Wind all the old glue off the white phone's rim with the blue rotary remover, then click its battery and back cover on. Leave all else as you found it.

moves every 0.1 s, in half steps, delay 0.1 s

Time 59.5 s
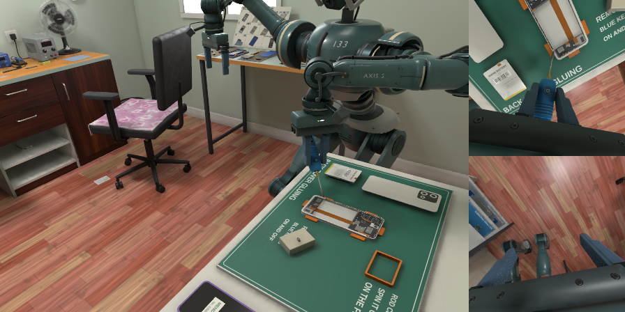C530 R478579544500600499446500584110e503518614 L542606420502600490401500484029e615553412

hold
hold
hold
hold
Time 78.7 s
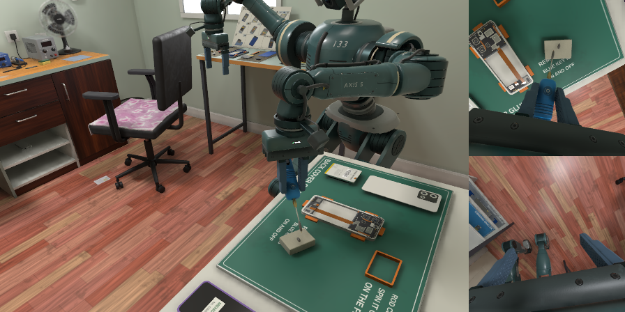C530 R478579544499600499446500584110e503518614 L521602387502600492401500484029e592554416

L497514497
L500504500
L500500503
hold
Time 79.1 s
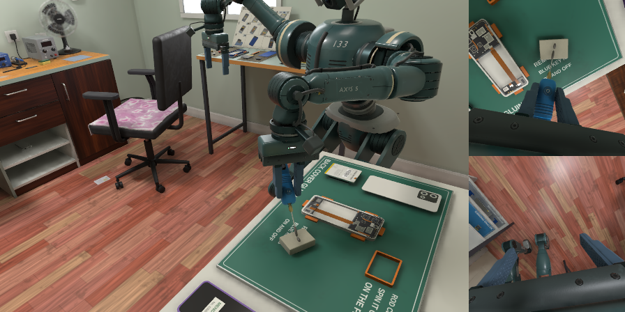C530 R478579544500600499446500584110e503518614 L520604386501600491401500484029e590555416

hold
L500500503
hold
hold
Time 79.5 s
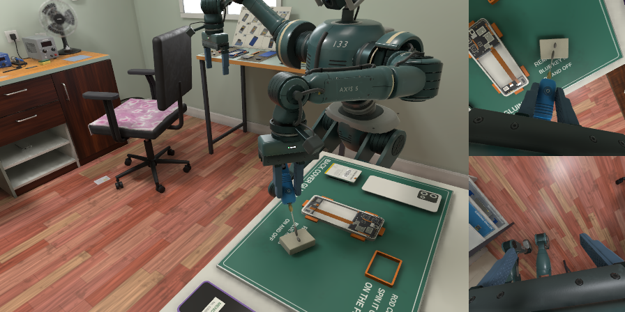C530 R478579544500600499446500584110e503518614 L520604387501600491401500484029e590555416

hold
L500500503
hold
hold
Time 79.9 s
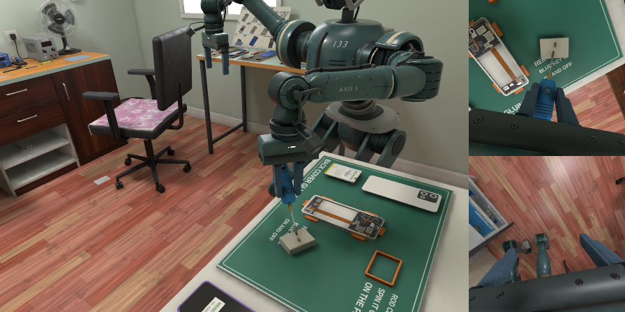C530 R478579544500600499446500584110e503518614 L520604387501600491401500484029e590555416

L499500502
hold
L500500503
hold
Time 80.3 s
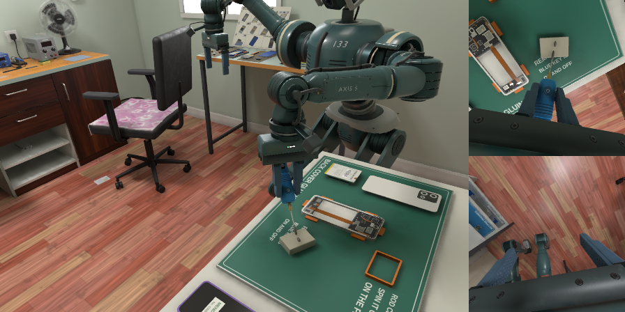C530 R478579544500600499446500584110e503518614 L520604387501600491401500484029e590555416

hold
L499500502
L500500503
L500500503
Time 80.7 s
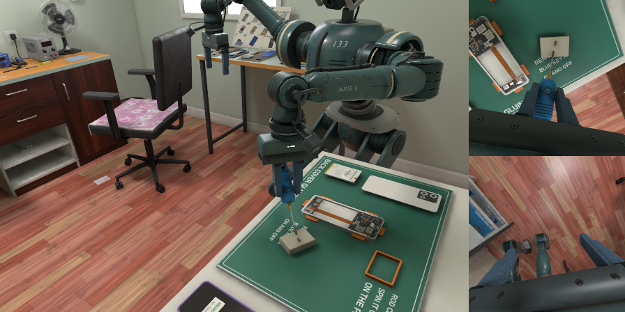C530 R478579544500600499446500584110e503518614 L520604388501600491401500484029e590555416

hold
L499500502
hold
hold
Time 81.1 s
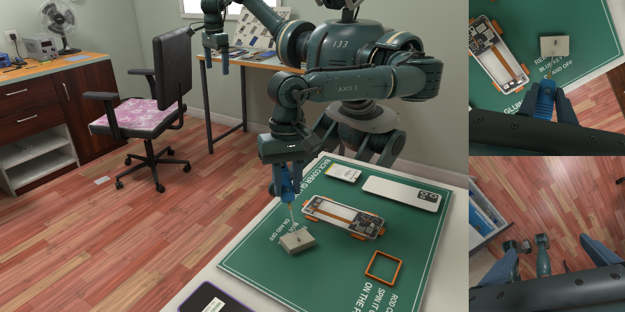C530 R478579544500600499446500584110e503518614 L520604388501600491401500484029e590555416

hold
hold
hold
hold
